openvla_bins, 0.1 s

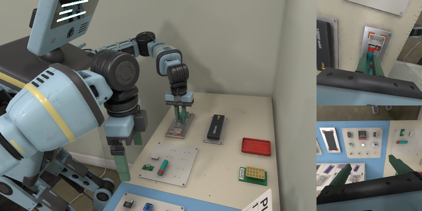R -60 115 533, 10 88 47, 15 -48 87, 110. L 100 56 1021, 11 88 46, -93 -8 37, 17. Camera 590, -10 -88 -47

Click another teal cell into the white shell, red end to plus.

128 128 128 128 128 128 255 129 131 129 128 127 128 0
